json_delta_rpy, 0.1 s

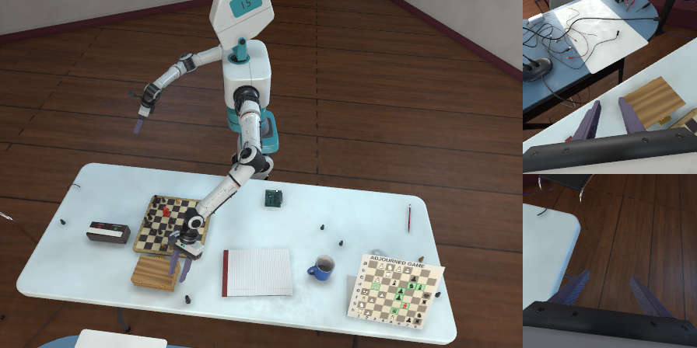R 617 -61 880, 46 -6 -88, -13 -99 0, 96. L 369 824 889, 33 44 -83, 80 -59 0, 44. Base. Camera 151 1390 2173, -10 -63 -77, -99 11 4

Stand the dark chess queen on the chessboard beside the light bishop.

{"left": {"position": {"x": -7.0, "y": 14.1, "z": -9.3}, "rotation": {"roll": 0.0, "pitch": -0.2, "yaw": 1.8}}}
